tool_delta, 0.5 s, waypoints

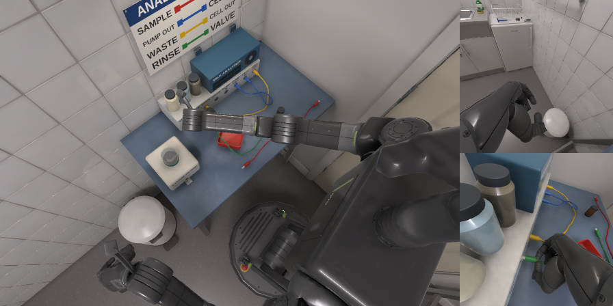R -108 928 520, -37 91 18, 79 21 58, 0, tips 14 41 103, 19 55 108, 7 45 62, -10 43 56, -22 42 51. L -294 758 11, -25 80 55, 78 -17 60, 9, tips 18 -30 107, 17 -65 108, 6 -44 74, -10 -40 66, -21 -39 60. Base. Camera 958, 1 93 38, 100 -1 0

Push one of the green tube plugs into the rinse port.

R508495501500500499501t506518488i505478484m500500500r500500500l500499500 L500499500500500500501t500501500i500500500m500500500r500499500l501500499 B500500500
